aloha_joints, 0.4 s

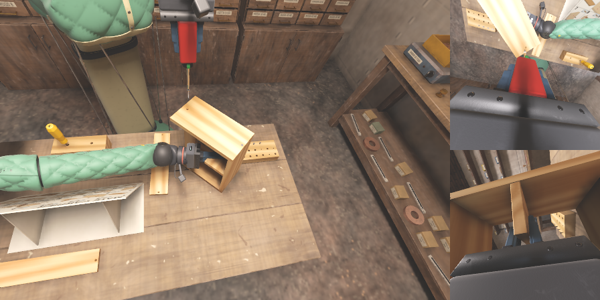R joints 52 34 -99 105 -74 -31 38, 677 107 158, 58 81 0, 0 0 -100, 15. L joints 91 40 -77 133 -80 100 70, 520 69 526, 0 1 -100, -42 -91 -1, 42. Torso joints 887. Base. Camera 950 -182 868, -35 39 -85, 58 80 13
[1.592, 0.695, -1.348, 2.330, -1.404, 1.737, 1.214, 0.38, 0.909, 0.596, -1.722, 1.826, -1.296, -0.544, 0.662, 0.14, 0.887, 0.000, 0.000, 0.000]

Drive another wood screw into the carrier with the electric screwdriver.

[1.574, 0.686, -1.361, 2.337, -1.428, 1.726, 1.226, 0.29, 0.908, 0.598, -1.722, 1.827, -1.298, -0.544, 0.663, 0.00, 0.887, 0.000, 0.000, -0.001]
